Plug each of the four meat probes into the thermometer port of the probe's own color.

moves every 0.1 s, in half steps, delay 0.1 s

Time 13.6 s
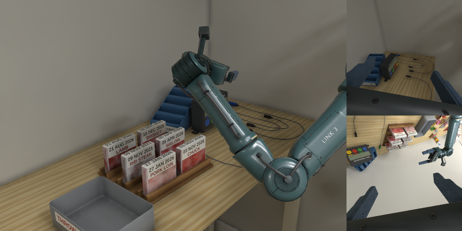C522 R634541514408539500486468406110e689591536 L528563493536522591587528459110e554599410

hold
B500501502
B501505508
B502510517
B502516525
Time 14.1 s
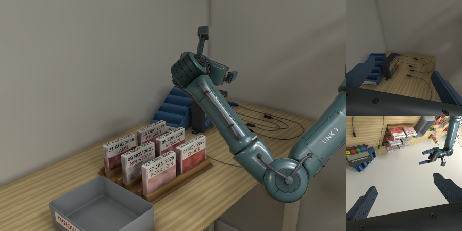C522 R630541513408539498489468406110e684591536 L525562490534522591588528461110e553599407

B503520533
B503524539
B504528545
B504531550
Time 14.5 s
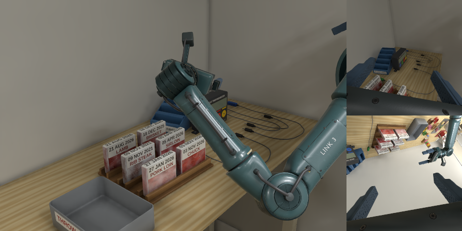C522 R615541507409539488498468405110e670591536 L512563473524522594591528470110e549599396

B504533554
B504535557
B504536559
B504536559
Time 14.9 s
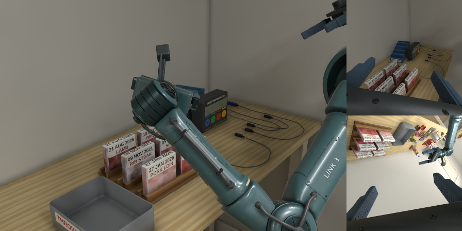C522 R587541491413539471516468407110e633591529 L493563438506522597595528488110e544599367

B504536559
B504535557
B504533554
B504530550
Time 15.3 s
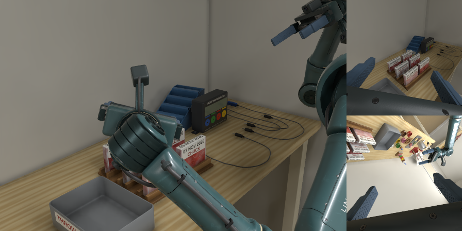C522 R565541472419540456533468411110e603591517 L481563403489522597596528505110e544599342

B504527545
B503524539
B503520532
B502515525
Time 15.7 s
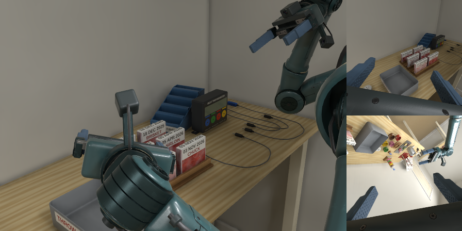C522 R553541458425540447542468415110e588591509 L478563380478522595595528516110e547599329

B502510516
B501505508
hold
hold
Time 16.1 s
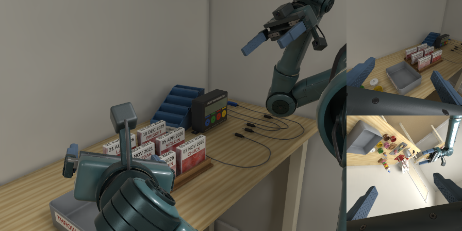C522 R549541452427540444546468417110e579591503 L477563371474522594594528520110e548599321

hold
hold
R500502503502500499460
R504518528508506494460e520494542
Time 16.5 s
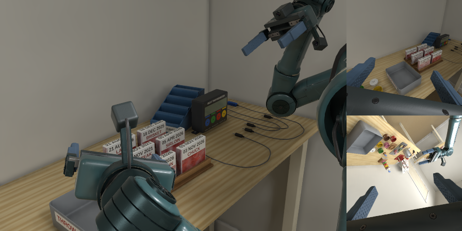C522 R549541453427540445546468417106e580591503 L477563372474522594594528520110e548599321

R507534555514512489460e548488584
R510546578519516485460e572482609
R511554590524518482460e591476614
R512558594525518480460e605468606
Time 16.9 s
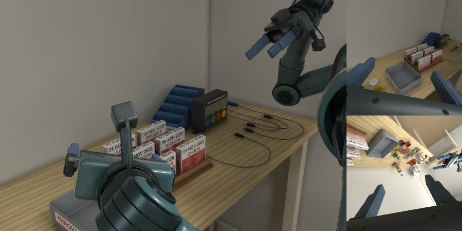C522 R550549466426552457535475410075e589589519 L477563372474522594594528520110e548599321

R513556596525518480460e616462595
R515556595525520480465e617456579
R516556596525520480500e617450563
R516556596525520480500e601458543
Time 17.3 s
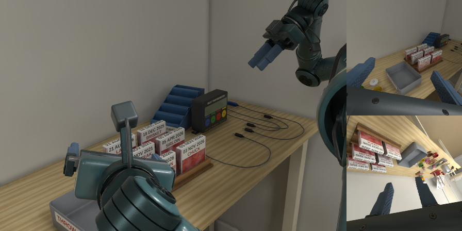C522 R553562486431569480518489402039e613581540 L477563372474522594594528520110e548599321

R516554596525518480500e578476523
R515554595525518480500
R515554595527520479500
R516554596527520479500
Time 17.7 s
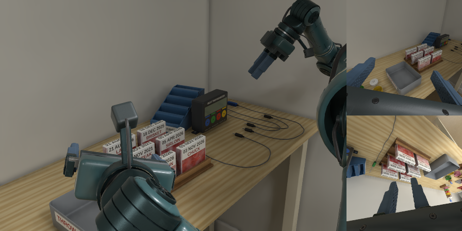C522 R557574508441580503504507400026e632575546 L477563372474522594594528520110e548599321

R518552595525520480500
R518552595525520480500
R517550593525520480500
R516546586524518482500
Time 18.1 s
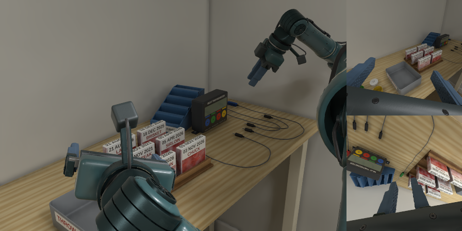C522 R561587532458586530490529405026e643574547 L477563372474522594594528520110e548599321

R514538573521516484500
R510522543
R504508512503502498500
R500500500
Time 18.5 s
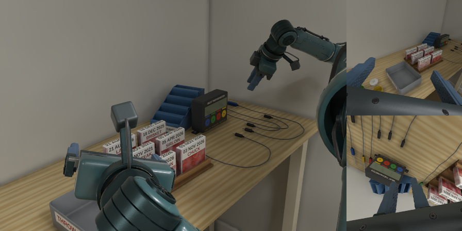C522 R563592542467585541486538409026e645574546 L477563372474522594594528520110e548599321

hold
hold
hold
R501510504505488494500
R502520509509474488500
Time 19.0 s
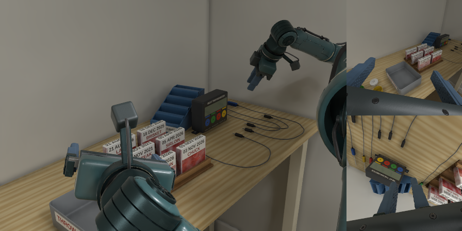C522 R563592542467585541487539409026e645574546 L477563372474522594594528520110e548599321

R503524510510468487500
R502526509512468486500
R502526509511468484500
R503524510509468485500
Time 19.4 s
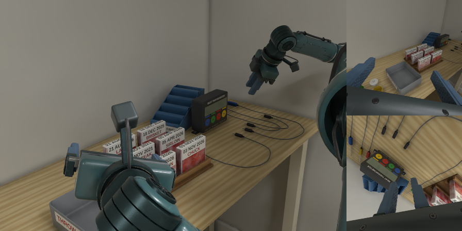C522 R564598544467585541513547413026e649573546 L477563372474522594594528520110e548599321

R505524509510468487500
R505524509510468487500
R502524509509468485500
R503524510510470487500
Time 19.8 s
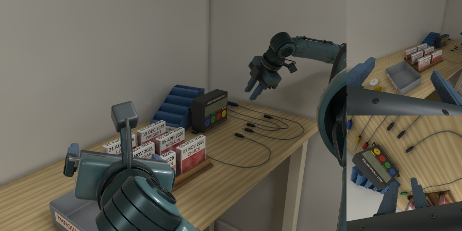C522 R564603546466586539539550423026e653572546 L477563372474522594594528520110e548599321

R503524510510470487500
R503524510512468486500
R502524509512468486500
R502526509510468487500
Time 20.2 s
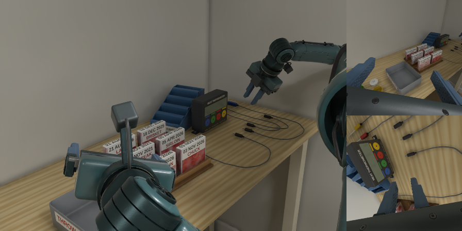C522 R565609548467586538562551440026e655571546 L477563372474522594594528520110e548599321

R503524510510468487500
R505524509510468487500
R503524510510468487500
R503524510510468487500
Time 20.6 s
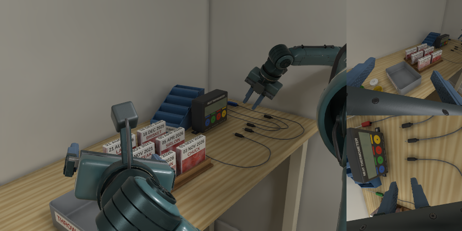C522 R565614550466587537579547461026e657571545 L477563372474522594594528520110e548599321

R502524509510468487500
R502524509510468487500
R502524509510470487500
R502526509510468487500
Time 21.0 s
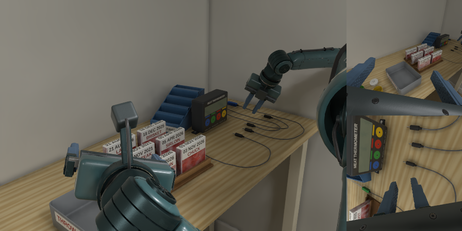C522 R566619552466587535589542482026e658571545 L477563372474522594594528520110e548599321

R500526510511468489500
R500524510511468489500
R500524510510468487500
R499524508510468487500
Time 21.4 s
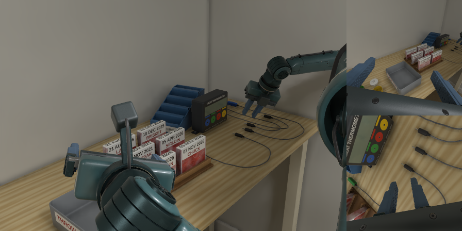C522 R566625555466587535594532512026e658571545 L477563372474522594594528520110e548599321

R496524508509468488500
R497524510510468490500
R496524508511468489500
R496524508511468489500
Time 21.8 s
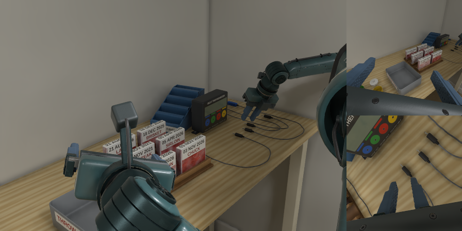C522 R565631557466588533591521537026e658572545 L477563372474522594594528520110e548599321

R493524508511468489500
R495526509510468487500
R493524508509466488500
R493524508510468490500
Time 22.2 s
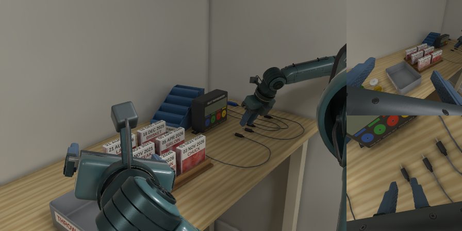C522 R564635559466588532582510557026e656573545 L477563372474522594594528520110e548599321

R492524509509474493500
R492524509507480492500
R495516506504488495500
hold
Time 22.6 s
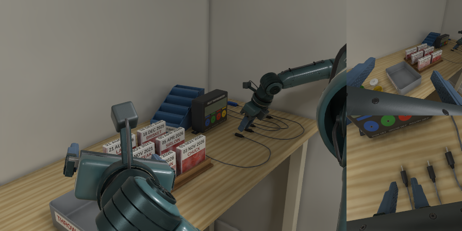C522 R562641561466589531568500573026e654575545 L477563372474522594594528520110e548599321

hold
hold
hold
R495512504500500500491
R492524506500498500500
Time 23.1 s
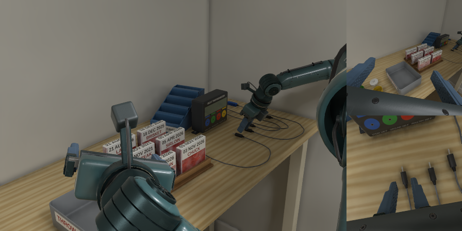C522 R562642561466589531567500574025e653576545 L477563372474522594594528520110e548599321

R491528507
R491528507
R492524509
R493518508
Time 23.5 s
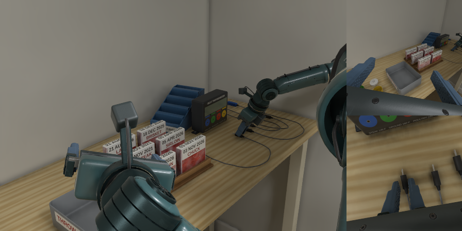C522 R560647562466589531567500574017e651578544 L477563372474522594594528520110e548599321

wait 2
R498506501
hold
R498506501500500500482
hold
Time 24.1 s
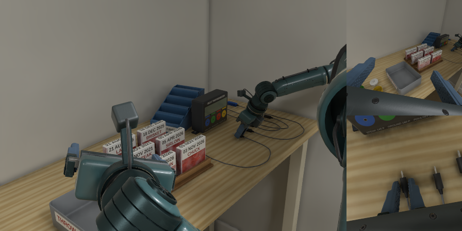C522 R559649563466589531567500575017e650579544 L477563371474522594594528520110e548599321

hold
hold
R500502503
R496482505
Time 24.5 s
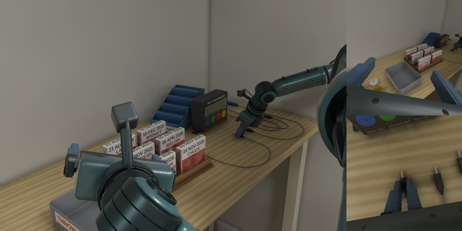C522 R559649563466589531567500575011e650579544 L477563371474522594594528520110e548599321

R489458511
R471448525500498500500
R457458539
R450478544
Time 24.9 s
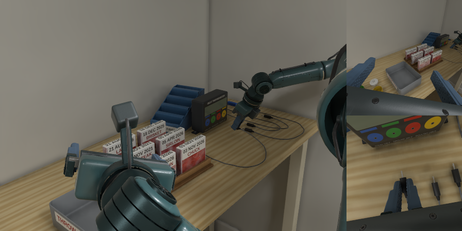C522 R554640569465589530566500575011e646577545 L477563372474522594594528520110e548599321

R453496541
R462506532e456506499
R471506525e469500499
R485504514
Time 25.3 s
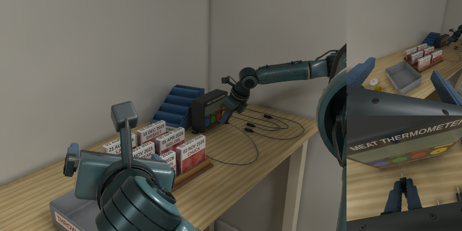C522 R545640576466589530566500575011e636578545 L477563372474522594594528520110e548599321

R495502504
hold
hold
R495500506
R491500512
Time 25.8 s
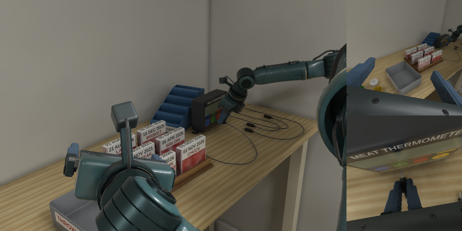C522 R544640577465589530566500575011e635579545 L477563372474522594594528520110e548599321

R489498511
R489498509
R487500510
R487500513501500502500
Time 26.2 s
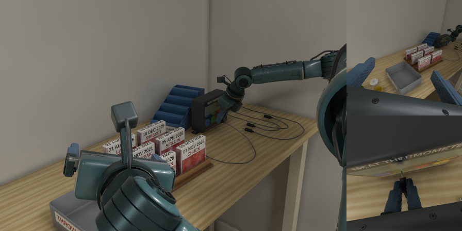C522 R542640579466589530566500575011e633579545 L477563372474522594594528520110e548599321

R485498514
R482498516
R481498518502502503500
R478498520
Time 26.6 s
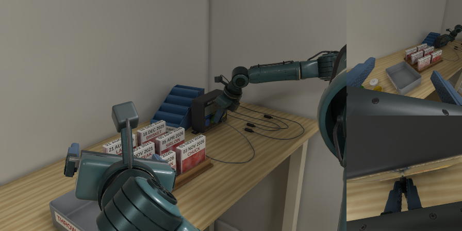C522 R540640581466589530566500575011e629579544 L477562371474522594594528520110e548599321

R479498519504500505500
R482498516
R492498509
R500498500504500505500
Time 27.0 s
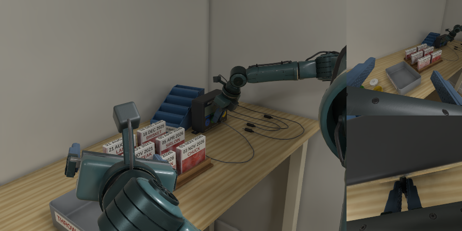C522 R540640581467590529566500575011e628579544 L477562371474522594594528520110e548599321

R502498499
R502498499
hold
hold
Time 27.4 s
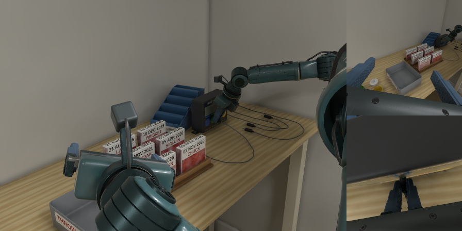C522 R540640581465589531566500575011e630579544 L477563372474522594594528520110e548599321

R502498499500500500516
hold
hold
hold
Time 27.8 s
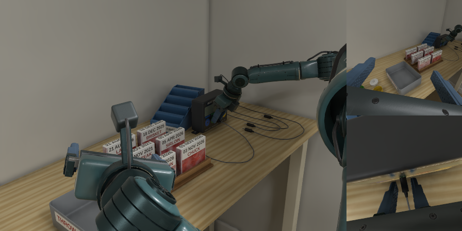C522 R540640581465589531566500575027e630579544 L477563372474522594594528520110e548599321

R508488494
R521468484
R546458477
R573464474
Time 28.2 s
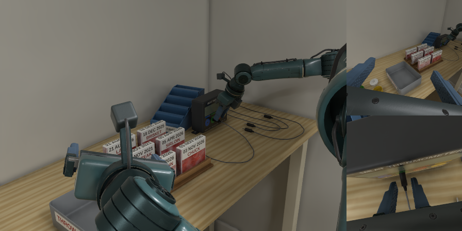C522 R543635579465588531566500575027e633578545 L477563372474522594594528520110e548599321

R592480472
R600492473
R597510478499502498500
R588530483
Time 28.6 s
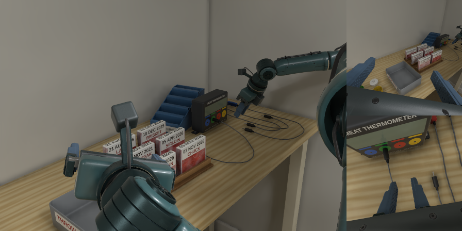C522 R563631573465588531567500575027e653571546 L477563372474522594594528520110e548599321

R561546491
R524554502
R502546506
R497524502
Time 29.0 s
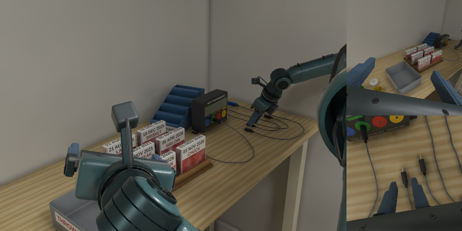C522 R574641572466589531567500574027e663568544 L477563372474522594594528520110e548599321

hold
hold
hold
R495514506498500501491
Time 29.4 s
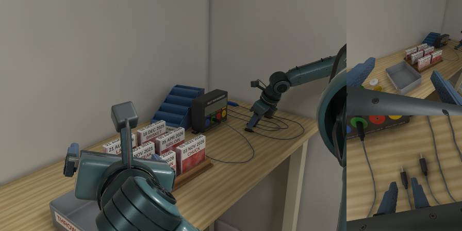C522 R573643572466589531567500574027e662570544 L477563372474522594594528520110e548599321

R489528511498498501500
R489532511
R491524507
R495512504
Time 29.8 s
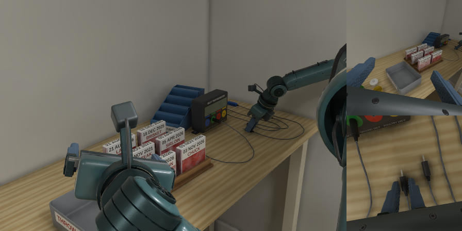C522 R571649574465589530566500575018e659573544 L477563372474522594594528520110e548599321

hold
R498504501
hold
R498504501500500500482
hold
